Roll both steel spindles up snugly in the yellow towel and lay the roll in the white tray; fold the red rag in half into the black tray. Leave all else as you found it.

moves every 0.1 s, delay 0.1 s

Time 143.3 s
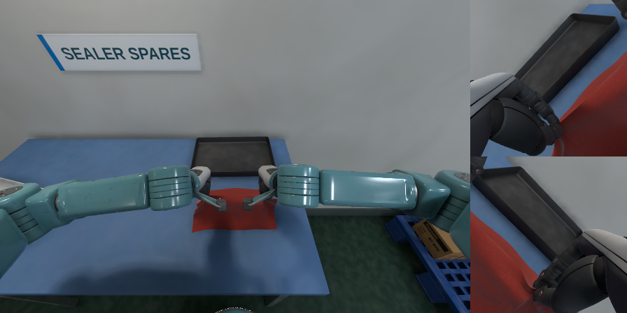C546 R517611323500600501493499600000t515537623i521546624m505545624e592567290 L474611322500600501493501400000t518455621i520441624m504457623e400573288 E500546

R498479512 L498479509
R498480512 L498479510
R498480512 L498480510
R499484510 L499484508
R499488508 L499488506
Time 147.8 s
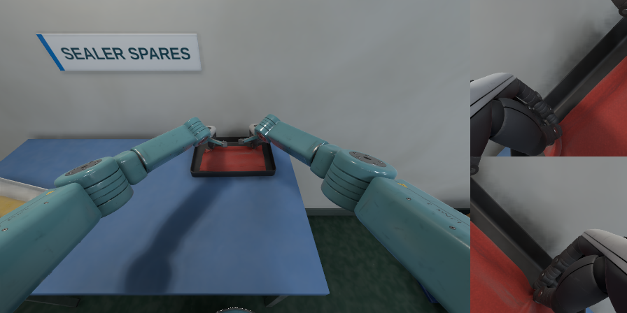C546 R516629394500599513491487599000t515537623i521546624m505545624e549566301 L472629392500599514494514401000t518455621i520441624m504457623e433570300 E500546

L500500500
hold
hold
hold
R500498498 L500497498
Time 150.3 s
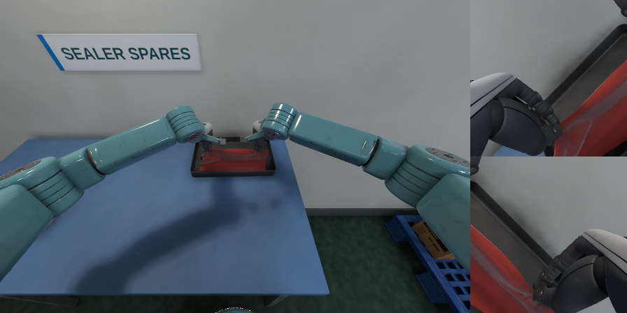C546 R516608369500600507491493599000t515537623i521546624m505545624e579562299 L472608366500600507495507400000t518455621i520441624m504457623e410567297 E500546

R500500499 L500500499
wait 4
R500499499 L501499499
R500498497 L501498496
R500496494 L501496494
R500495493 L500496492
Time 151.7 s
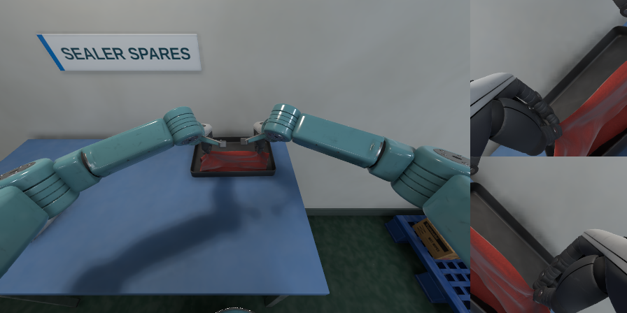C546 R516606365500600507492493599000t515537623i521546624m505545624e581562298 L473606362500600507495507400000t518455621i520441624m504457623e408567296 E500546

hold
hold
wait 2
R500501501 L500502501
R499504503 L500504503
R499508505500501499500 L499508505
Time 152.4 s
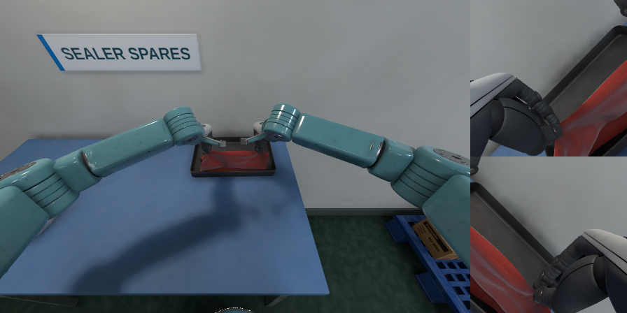C546 R516607365500600507491493599000t515537623i521546624m505545624e581562298 L472607362500600507495507400000t518455621i520441624m504457623e408567296 E500546

R500511507 L499511508
R500513510 L499513511
R500514513501500500500e492502502 L500514513501501500500e506501502
R500514516 L500515516
R500514519502500500500 L499514518502500500500
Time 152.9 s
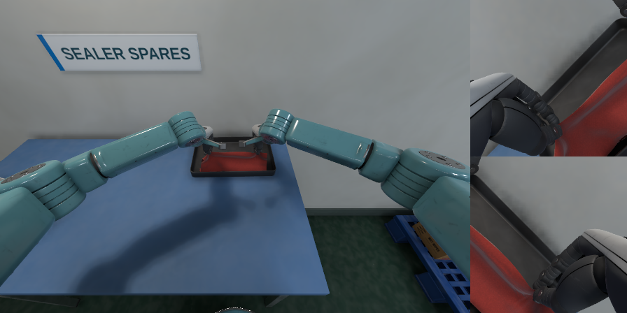C546 R516613370501600507492493599000t515537623i521546624m505545624e578563298 L472613368500600507494507400000t518455621i520441624m504457623e411569296 E500546

R499516519 L500515519
R500516519502500500500 L500516519502500500500
R500515519503500500500 L500515519503500500500
R499515519503500500500 L499515519503500500500
R499515518502500500500 L500515518502500500500
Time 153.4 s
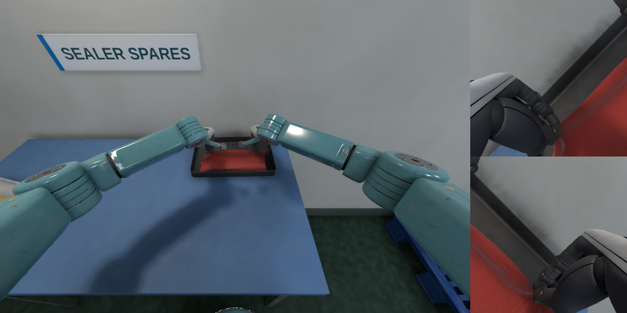C546 R516622382501599511492489599000t515537623i521546624m505545624e568566300 L472622379500599511494511401000t518454621i520441624m504457623e419571298 E500546

R500514517502500500500 L500514517502500500500
R500513516502500500500 L500513516502500500500
R500511514502500500500 L500512514502500500500
R500508510 L500509510
R500505507 L499505507
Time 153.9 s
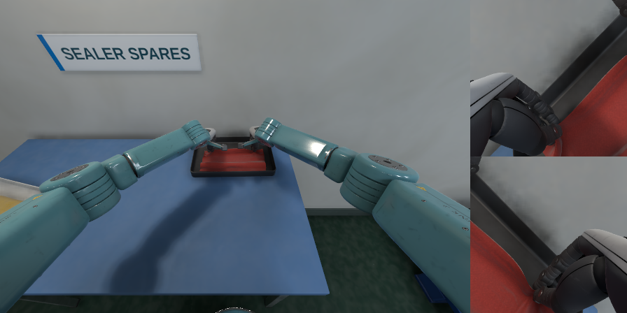C546 R516628389501599513492487599000t515537623i521546624m505545624e560568300 L472628387500599513494513401000t518454621i520441624m504457623e426572298 E500546

R500503504
hold
L500500500
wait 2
R500500501 L501501502
R500501503 L501501503
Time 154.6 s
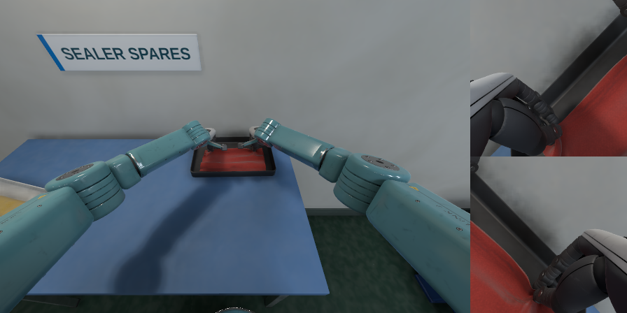C546 R516629390501599514492486599000t515537623i521546624m505545624e557568300 L472629388500599514494514401000t518454621i520441624m504457623e428572299 E500546

R500501504501500501500 L501501504
R500501504 L500501504
hold
R500500501 L500500501
hold
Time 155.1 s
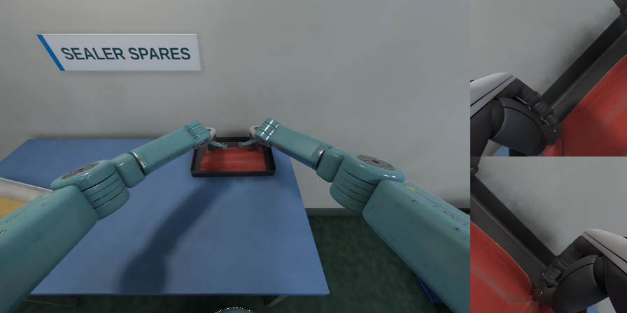C546 R516630392500599515492486599000t515537623i521546624m505545624e555568300 L472630390500599514494514401000t518454621i520441624m504457623e430571299 E500546

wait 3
Rt504528487i497481490 Lt501480490
Rt503519492i498491495m500500498 Lt500490495i500510496m500498499
Rt501500499i500510501m499515501 Lt498509502i501497500m499481504
Rt501487501i501519501m499528503 Lt497522503i501489501m500470504
Rt503484501i503522501m500523501 Lt497525503i501487502m500475502
Ri501519500 Lt499517502
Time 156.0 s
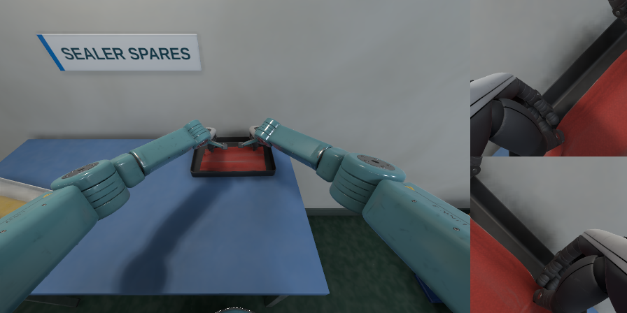C546 R516629392500599515492485599022t515528624i521562625m504568626e555568300 L472630390500599514494514401024t515471624i521432625m504432627e430571299 E500546

Rt500494500i500510500 Li500496501m500497499
Ri500503500m500501500 Lt500501500
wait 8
R500499500 L500499500
R500494500 L500494500
R500488500 L500488500
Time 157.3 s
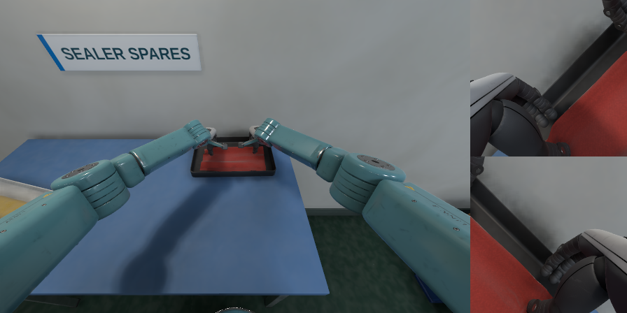C546 R516629392500599515492485599034t515522624i521571625m504572625e555568300 L472630389500599514494514401035t515478624i521428626m504429626e430571299 E500546

R501480500 L500481500
R501475498 L499475499e489489504
R504472493499500500500e521487504 L496472494499499500500e482488503
R506472487497500500500 L493471487498499500500
R511473479496500500500 L489472479497499500500
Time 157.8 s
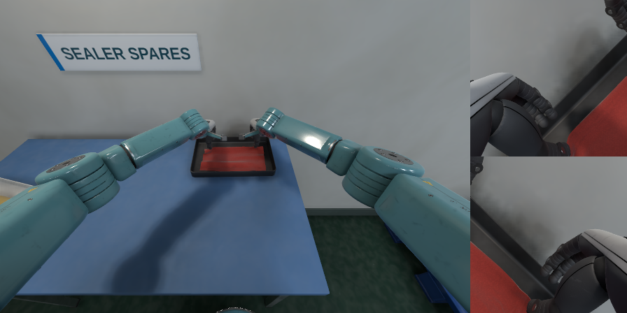C546 R517617390500599514492486599034t515522624i521571625m504572625e565562302 L471617388500599513495513401034t515478624i521428626m504429626e422566300 E500546

R514474472496501500500 L486472473496499500500
R516475469495501500500 L485474471496499500500
R515476471495501500500 L486477473496500500500
R511482478496500500500 L490483480496500500500
R507489486497500500500 L494490488
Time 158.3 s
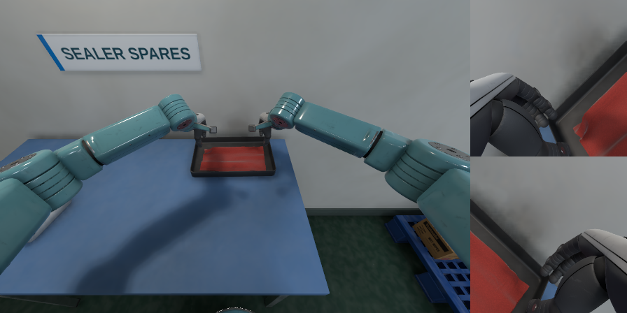C546 R524605377500600508493492599034t515522624i521571625m504572625e580559299 L465605375500600508496508400034t515478624i521428626m504429626e409564298 E500546

R504495493 L497496495498499500500
hold
hold
hold
hold
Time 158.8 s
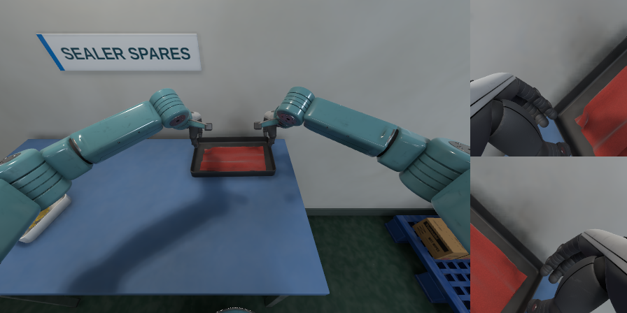C546 R526602373500600505493495600034t515522624i521571625m504572625e583558298 L463602372500600505497505400034t515478624i521428626m504429626e407562297 E500546

hold
L501499500
hold
hold
L500500501
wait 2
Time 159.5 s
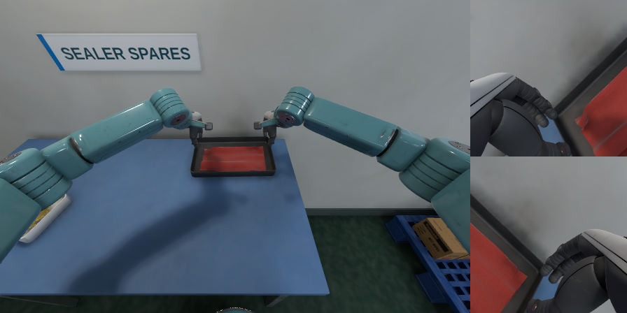C546 R526602373500600505493495600034t515522624i521571625m504572625e583558298 L463602372500600505497505400034t515478624i521428626m504429626e407562297 E500546

hold
hold
hold
hold
hold
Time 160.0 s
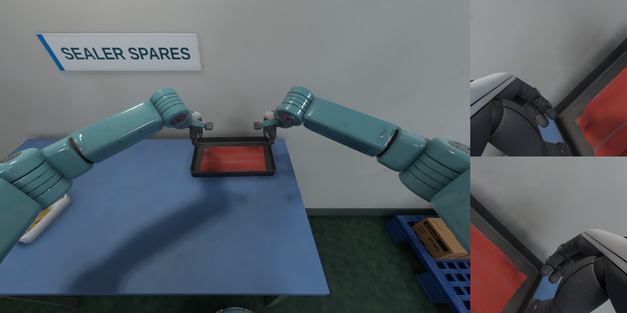C546 R525602373500600505493495600034t515522624i521571625m504572625e583558298 L463602372500600505497505400034t515478624i521428626m504429626e407562297 E500546

hold
hold
hold
hold
hold
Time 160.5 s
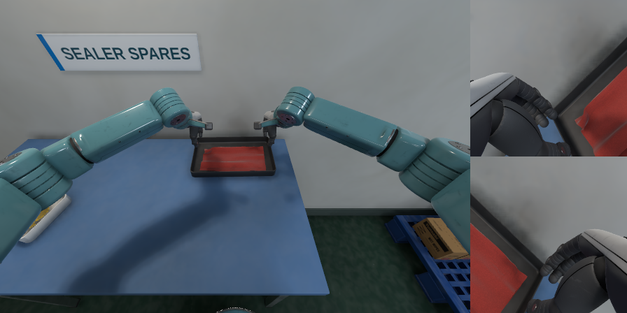C546 R525602373500600505493495600034t515522624i521571625m504572625e583558298 L463602372500600505497505400034t515478624i521428626m504429626e407562297 E500546

done
